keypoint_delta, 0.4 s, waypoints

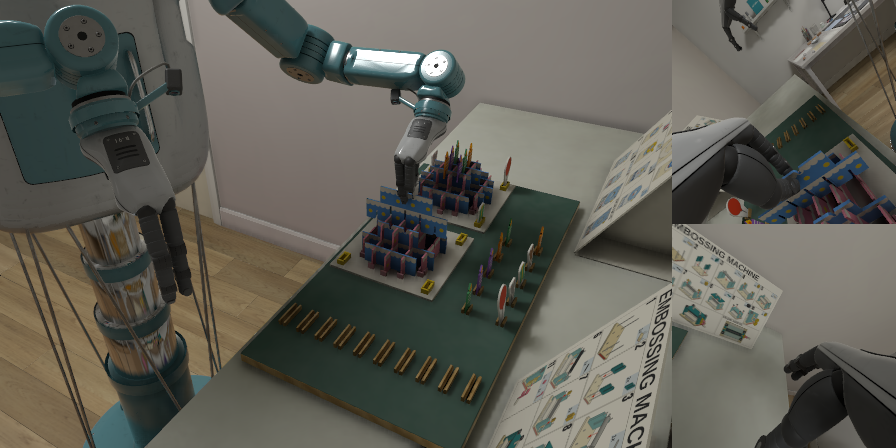R -194 381 504, 0 100 0, 48 0 -88, 96, tips 15 -12 123, 21 106 124, 4 106 125. L 111 561 906, -6 99 -12, 41 14 90, 0, tips 15 -39 123, 17 -52 125, 7 -44 64. Base. Camera 710, -1 56 83, 100 3 0

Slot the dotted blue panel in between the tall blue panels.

R500500500 L502502498498500503498500503t501494498i501507498m500500500
